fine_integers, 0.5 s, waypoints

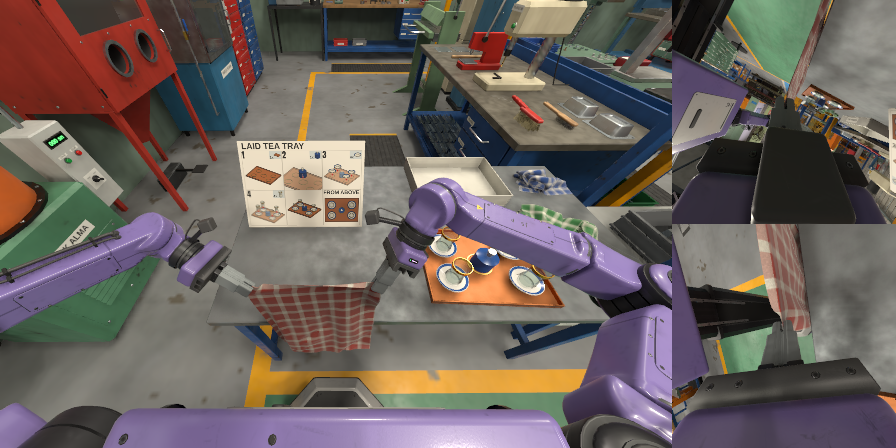R 338 -92 994, -37 42 -83, 92 1 -40, 2. L 333 195 988, -31 -81 -49, 93 -16 -33, 2. Base. Head 0 50. Camera 127 0 1451, 64 0 -77, 0 -100 0
33814,-9224,99422,-18770,-17273,-141,231,33345,19499,98828,16902,17262,-12884,180,0,0,0,25,8721

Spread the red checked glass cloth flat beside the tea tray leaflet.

43387,-9209,98587,-18992,-17501,-498,28,42978,19703,97917,16309,17519,-12288,12,0,0,-1,27,8721
